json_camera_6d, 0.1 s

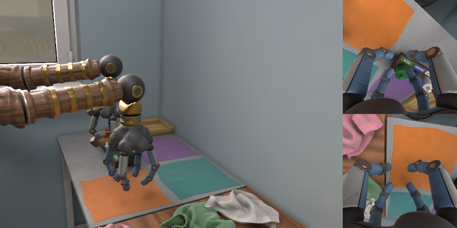R -123 198 907, -3 95 30, 19 -29 94, 62, tips 0 -42 178, 39 0 177, 0 39 177, -39 0 177. L -220 103 1113, -4 95 30, -96 5 -27, 53, tips 0 36 179, 36 0 179, 0 -36 179, -36 0 179. Base. Camera 1341, 3 -95 -30
{"right": {"position": [-0.123, 0.198, 0.907], "rotation": [-0.980, -0.090, 0.175, 0.194, -0.286, 0.938], "gripper": 0.062, "thumb": [0.000, -0.042, 0.178], "index": [0.039, 0.000, 0.177], "middle": [0.000, 0.039, 0.177], "ring": [-0.039, 0.000, 0.177]}, "left": {"position": [-0.220, 0.103, 1.113], "rotation": [0.271, 0.300, -0.915, -0.962, 0.050, -0.268], "gripper": 0.053, "thumb": [0.000, 0.036, 0.179], "index": [0.036, 0.000, 0.179], "middle": [0.000, -0.036, 0.179], "ring": [-0.036, 0.000, 0.179]}, "base": [0.000, 0.000, 0.000]}

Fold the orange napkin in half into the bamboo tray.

{"right": {"position": [-0.123, 0.203, 0.910], "rotation": [-0.966, -0.108, 0.235, 0.257, -0.280, 0.925], "gripper": 0.047, "thumb": [0.000, -0.037, 0.177], "index": [0.033, 0.000, 0.175], "middle": [0.000, 0.033, 0.175], "ring": [-0.033, 0.000, 0.175]}, "left": {"position": [-0.217, 0.109, 1.100], "rotation": [0.164, 0.294, -0.942, -0.986, 0.018, -0.166], "gripper": 0.055, "thumb": [0.000, 0.037, 0.179], "index": [0.037, 0.000, 0.179], "middle": [0.000, -0.037, 0.179], "ring": [-0.037, 0.000, 0.179]}, "base": [0.000, 0.000, 0.000]}
